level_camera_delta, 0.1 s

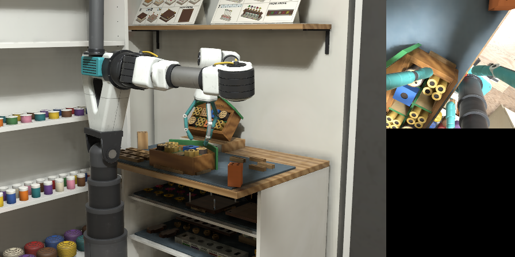R 31 382 1932, -8 99 12, -69 3 -72, 67, tips 0 -38 199, 38 22 200, -33 19 200. Base. Camera 1370, 0 18 98, 100 0 0

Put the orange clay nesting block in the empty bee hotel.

R551500446495500496490t500507499i495497499m509495498 B500500500
